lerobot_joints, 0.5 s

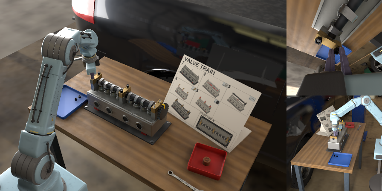R joints -12 35 15 86 -30 70 54, 582 206 194, 1 -1 -100, -69 -73 0, 12. Torso joints 492. Base. Camera -224 -666 1030, 63 44 -64, 57 -82 0
{"j1.pos": -12.2, "j2.pos": 35.1, "j3.pos": 15.0, "j4.pos": 86.1, "j5.pos": -29.9, "j6.pos": 70.4, "j7.pos": 53.7, "grip.pos": 16, "t1.pos": 492.3, "forward.pos": 0.0, "left.pos": 0.0, "turn_left.pos": 0.0}

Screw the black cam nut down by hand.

{"j1.pos": -21.5, "j2.pos": 34.3, "j3.pos": -0.6, "j4.pos": 86.4, "j5.pos": -19.3, "j6.pos": 69.5, "j7.pos": 108.8, "grip.pos": 0, "t1.pos": 492.6, "forward.pos": 0.0, "left.pos": -0.1, "turn_left.pos": 0.0}
